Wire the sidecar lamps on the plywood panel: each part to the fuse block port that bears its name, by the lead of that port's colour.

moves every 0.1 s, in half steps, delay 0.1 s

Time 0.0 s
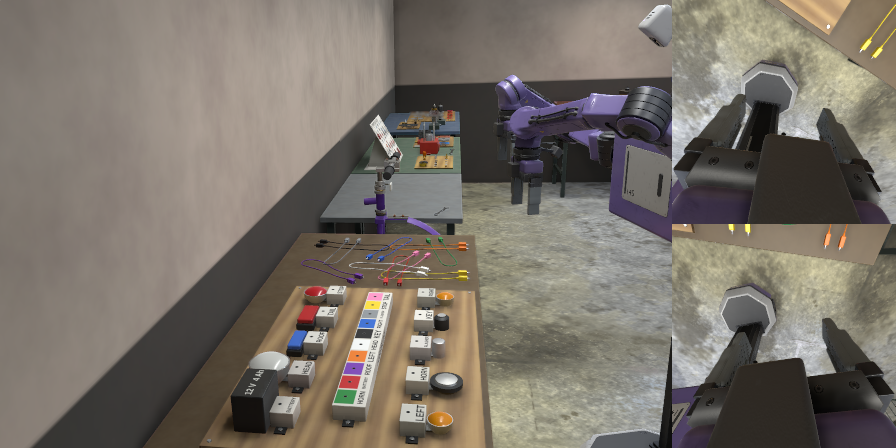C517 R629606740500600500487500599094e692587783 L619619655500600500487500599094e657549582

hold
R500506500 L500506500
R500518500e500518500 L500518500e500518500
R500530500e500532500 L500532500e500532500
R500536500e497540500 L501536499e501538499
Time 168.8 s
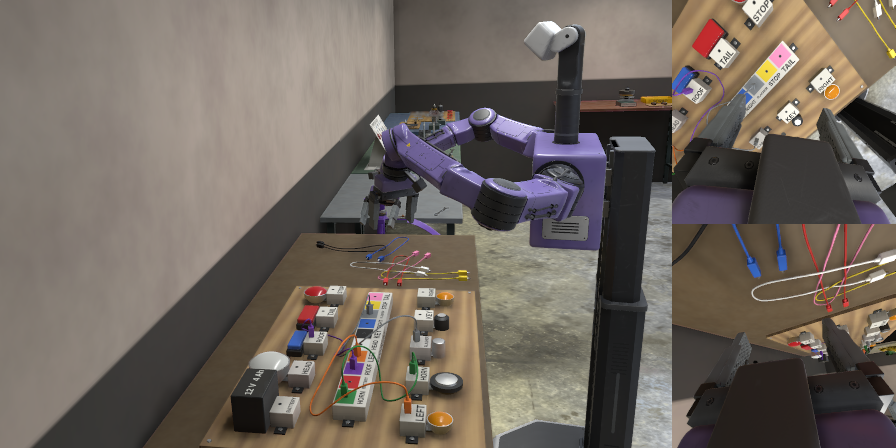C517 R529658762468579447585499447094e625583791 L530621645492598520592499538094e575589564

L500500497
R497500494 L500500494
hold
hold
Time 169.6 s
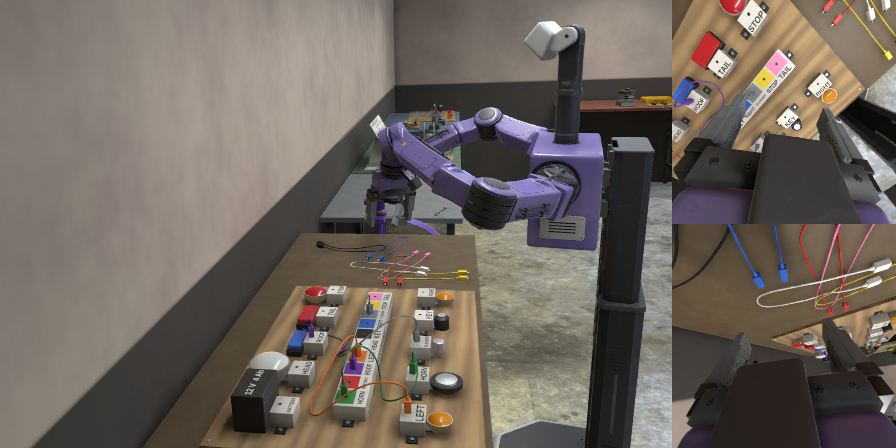C517 R530658763467579448584499446092e626583791 L530621646492598520593499537094e574589565

R501552482481500512460
R500576476467502521471
R500594476459502527500
R499600480462504527500
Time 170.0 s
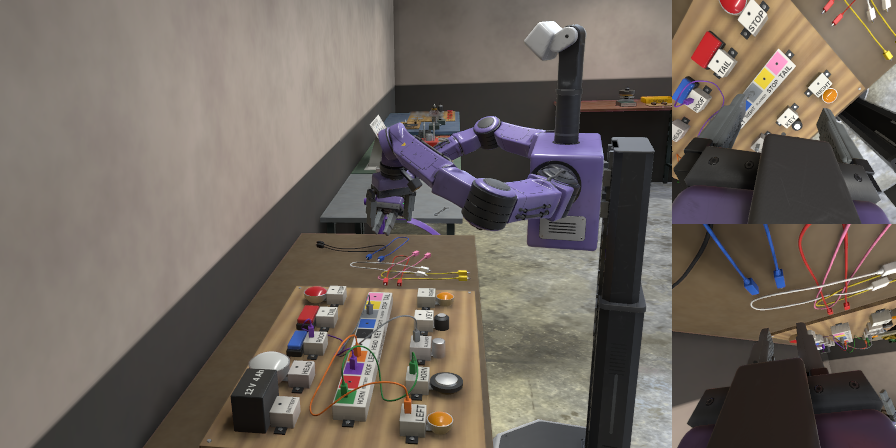C517 R530670759459566437584499445032e627596794 L529621646492598521593499537094e574589565

R501590487474502520500
R501576493
R500548497
R501528499
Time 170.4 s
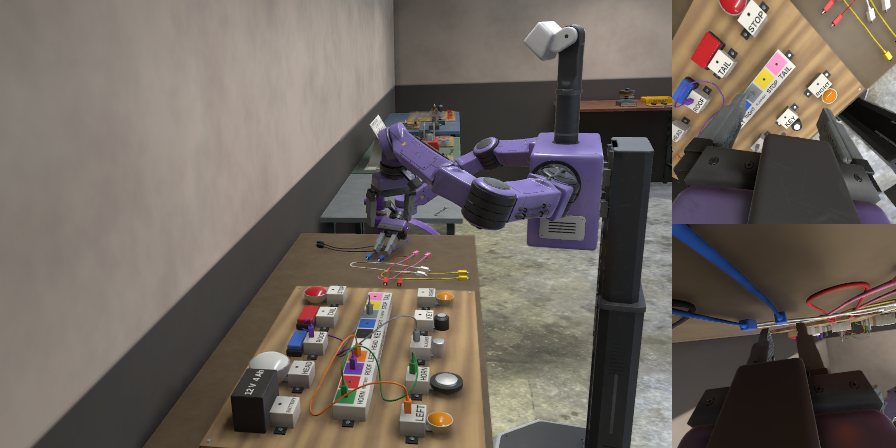C517 R530684757454554430583500445032e627610793 L529621646492598520593499537094e574589565

R500512500
hold
hold
hold
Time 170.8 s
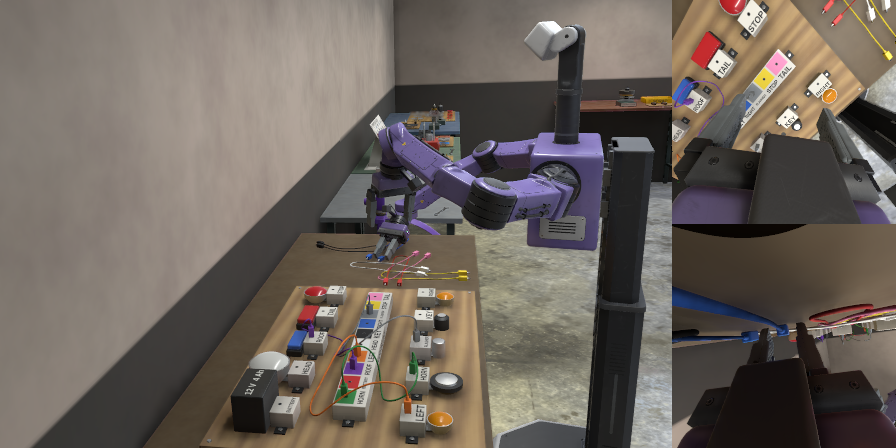C517 R530686758454554430583500445032e627611792 L530621646492598520593499537094e574589565

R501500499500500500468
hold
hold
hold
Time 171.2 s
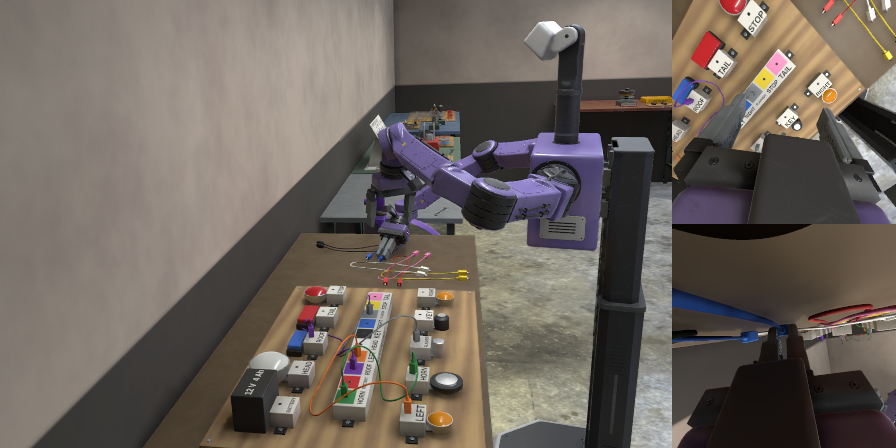C517 R530686757454554430583500445012e627611793 L529621646492598520593499537094e574589565

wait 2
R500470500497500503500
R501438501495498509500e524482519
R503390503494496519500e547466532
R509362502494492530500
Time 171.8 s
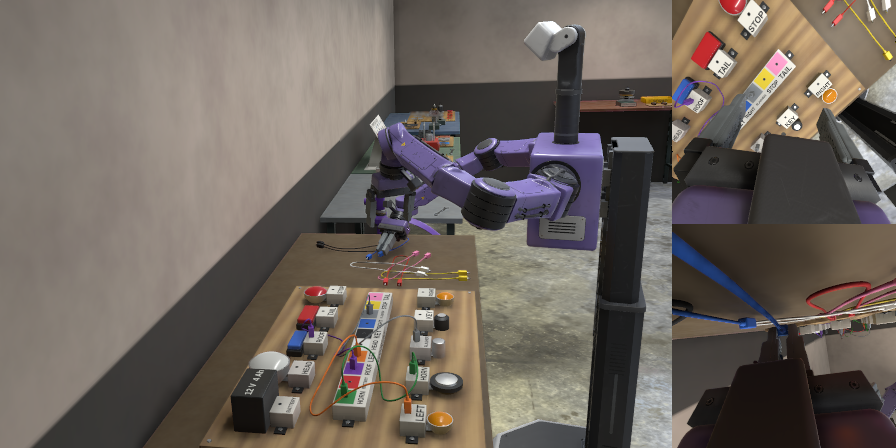C517 R530677758452551429584503445013e631608795 L529621646493598520593499537094e574589565

R513348504499484543500
R516356503507478555500
R517376505514474562500
R519396506522474566500
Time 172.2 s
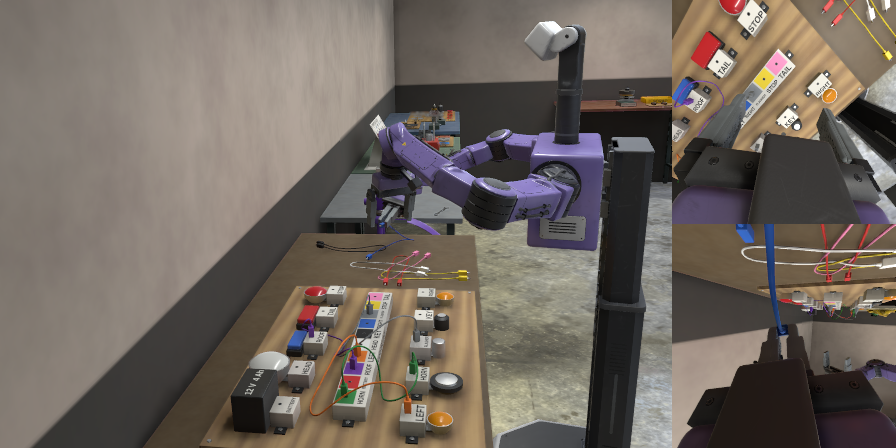C517 R533651758446538424584530456012e641602801 L530621646493598520593499537094e574589565

R520414508527474565500
R520424508530476565500
R519430509533476562500
R517434510536478562500e531502507
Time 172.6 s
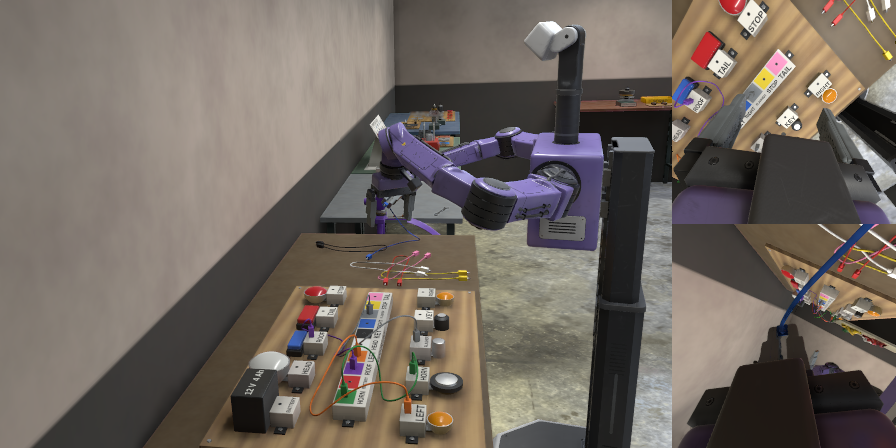C517 R536636760445530422569568477012e649601803 L530621646493598520593499537094e574589565

R516436512537478563500
R515440513538480562500
R513442515540480560500
R511442515541480559500
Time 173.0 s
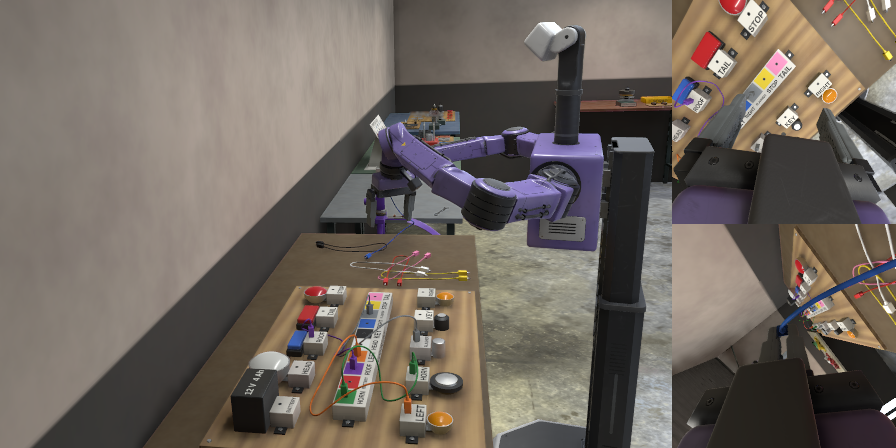C517 R539625762444527422539592504012e653601804 L529621646493598520593499537094e574589565

R509444517543482560500
R508444518544482559500
R507446520545482557500
R504444522547484556500
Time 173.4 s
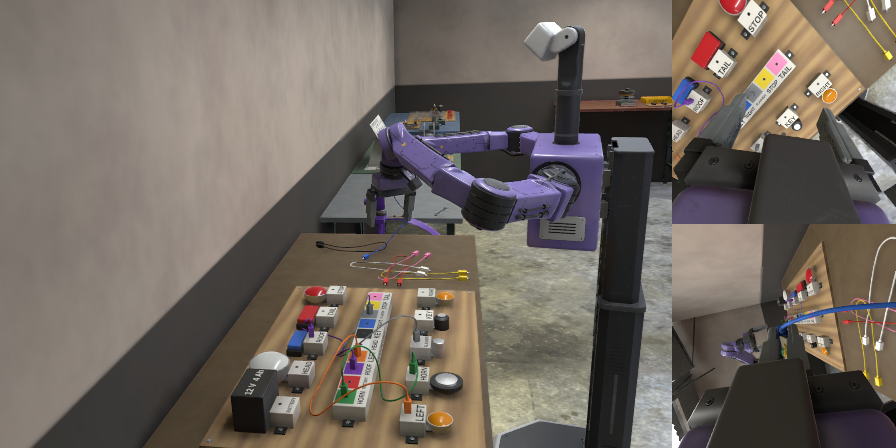C517 R541615765443528423502594533012e656599805 L529621646493598520593499537094e574589565

R501444523548484557500
R500444524549484556500
R498444526551484554500e499496501
R497444527552484553500
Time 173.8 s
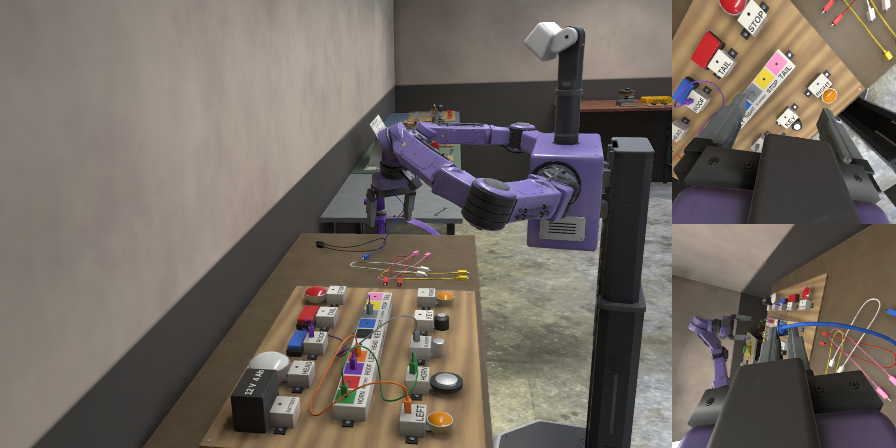C517 R541605770440531426467575558012e657597805 L529621646492598520593499537094e574589565

R496440529555486550500
R493436531556488548500
R493422534559490545500
R492412533560492544500
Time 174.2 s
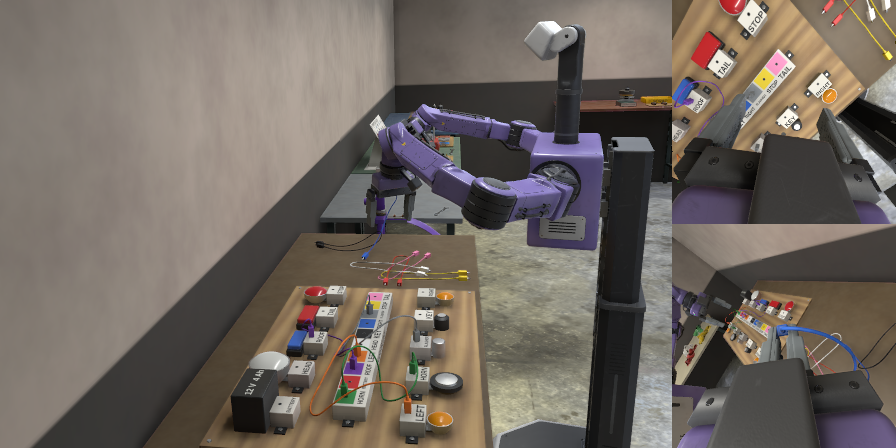C517 R540594775436537433444538574012e656594805 L529621646493598520593499537094e574589565

R484390526556494540500
R472374513547496535500
R454366485528498528500e435456479
R437368456511498524500
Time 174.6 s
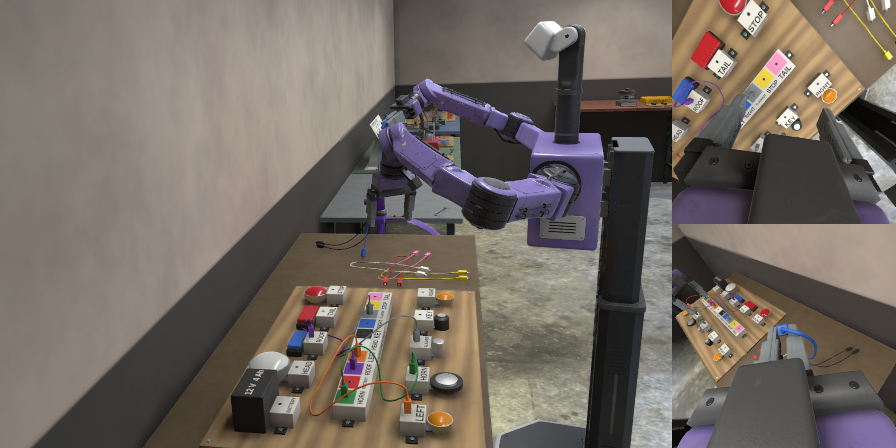C517 R535573778429541442437501578012e649587802 L530621646492598520593500537094e574589565

R423374436498498520500
R417378428492498517500 L499500501
R416388423489498515500 L499502507499502499500
R415406418488498510500 L498506517499506499500
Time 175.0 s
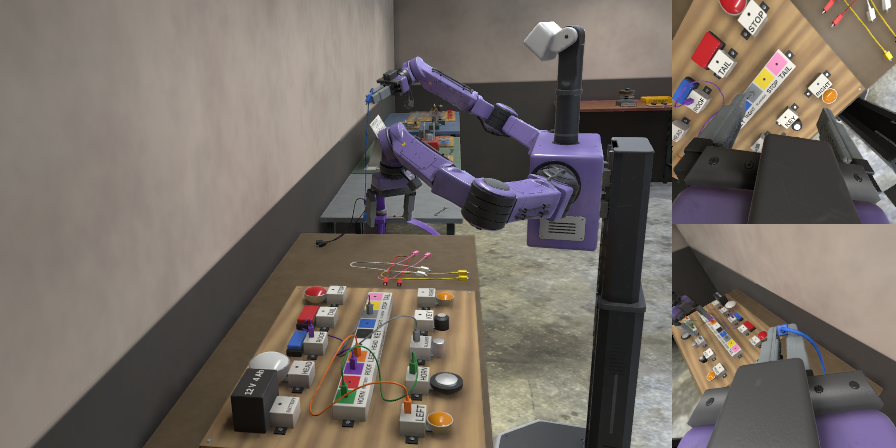C517 R521551766427532440435495576012e633577794 L529621646493598520593499537094e574589565

R412464412489498501500 L492516541494516500500
R411530411492498490500e422496437 L488524564492528503500
R415588418495496482500e429520447 L481528580491542510500
R423618427497496476500 L479528583491552516500
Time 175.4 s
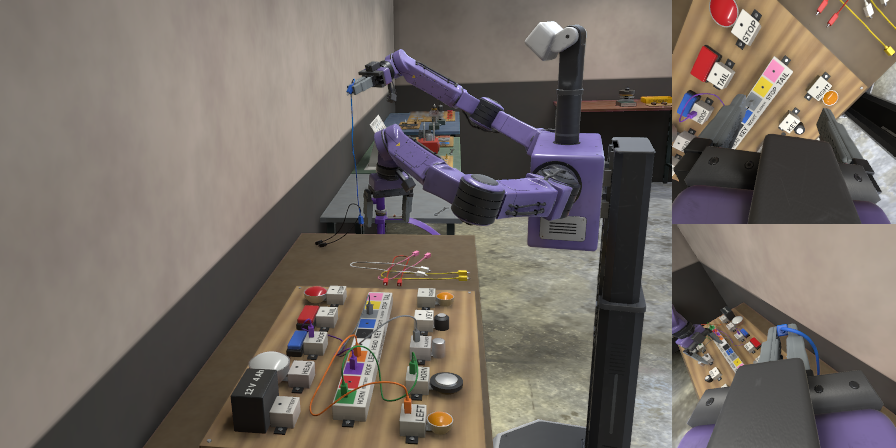C517 R506551751429532437434501575012e618574782 L528624656494598517597502522094e567587573

R433630431499496475500 L478524577493558523500
R450630427503496473500 L482522567493560526500
R492624431513492471500 L484518559494560527500e472520542
R541614437525488469500 L483518557496560526500
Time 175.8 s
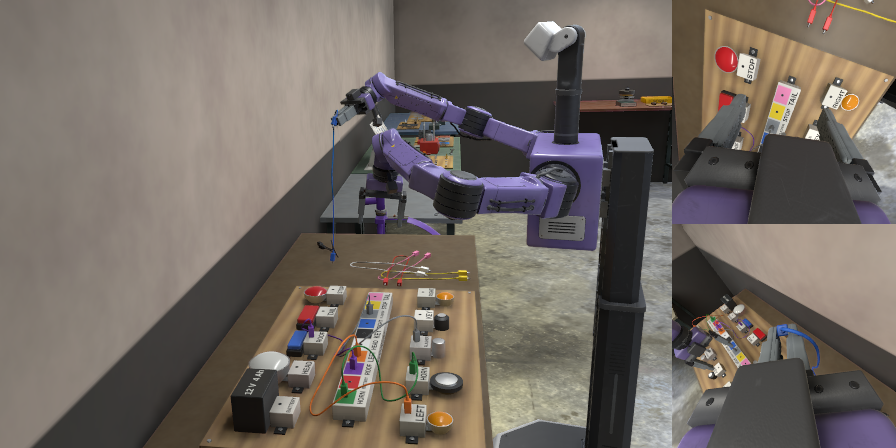C517 R496574738438544435432511573012e610579774 L524629669486598516598516486094e560588583

R590592452537486469500e536492541 L483518560494560524500
R620576466542486468500e550480549 L485516562493560526500
R633562475547492469500e560466547 L486516560491558527500
R636560475550496472500e560458538 L484516559491558527500
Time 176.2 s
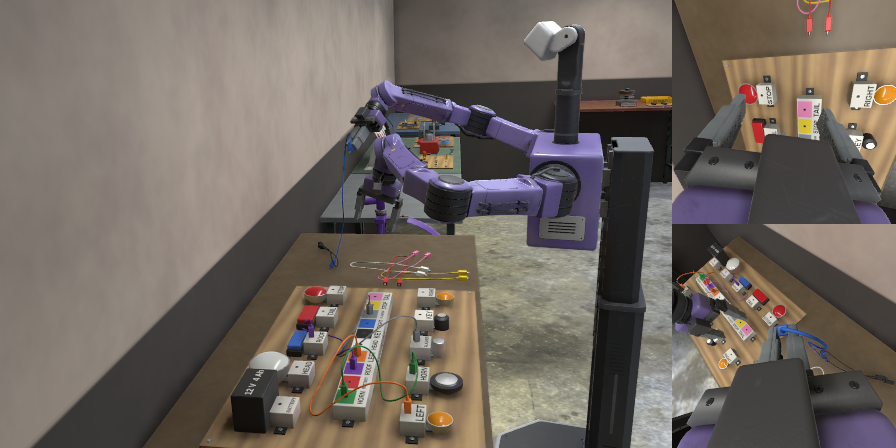C517 R514590731452568445429507570012e618577782 L521632679477596518582529451094e556592590

R636560472550500475500e558454528 L482518559490558529500
R636564469550502478500e555454520 L482518559489558527500
R634570468546504482500e550456513 L482518559487556529500
R633572467543504485500e544460508 L482516559484556529500
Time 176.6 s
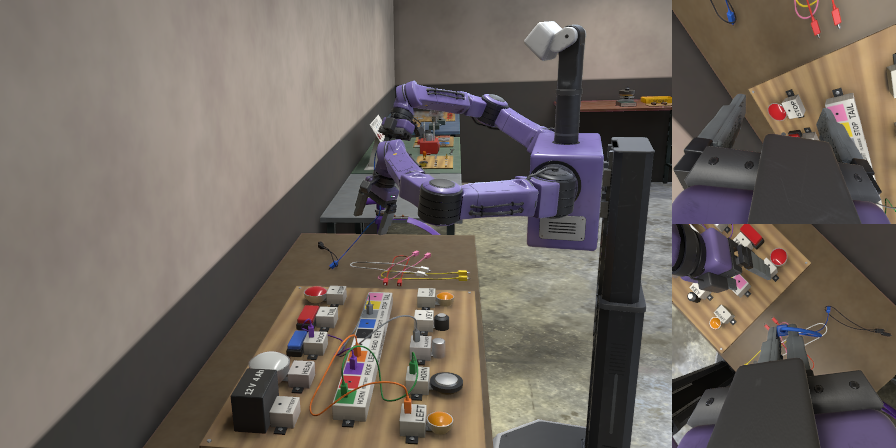C517 R538601725462587469430495571012e628569787 L518635690469593521554536424094e554596598

R630576464538504488500e536468505 L483518557483554531500
R628580460532502491500e528472501 L483518557482554532500
R624586456525502493500e521476498 L483518557479552532500
R624590453518502492500e513482495 L483516557479552532500
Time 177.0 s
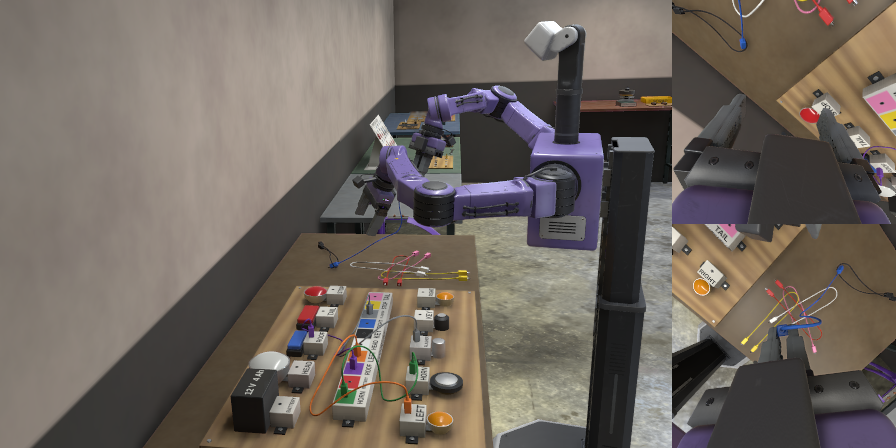C517 R561616718466593489431484570012e634564788 L515639701459588523518533407094e552599606

R621596450508502488500e501492496 L483516557476552532500
R614604452502502483500e487502494 L480516558475550534500
R585620463497506473500e461516486 L479518565472548534500
R553634478498512463500e440532480 L477522573470544533500
